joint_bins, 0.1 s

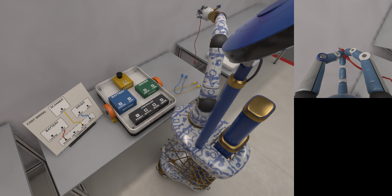R joints 46 29 -12 68 84 36 96, 597 -506 1287, 91 -36 -21, -20 7 -98, 6, tips 0 -6 145, 12 6 146, -12 6 146. Torso joints 504. Base. Camera -183 661 1824, 50 -41 -76, -63 -78 1

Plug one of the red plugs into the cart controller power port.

128 127 128 125 127 128 133 0 128 128 128 128 128 128 128 128 128 128 128 128 128
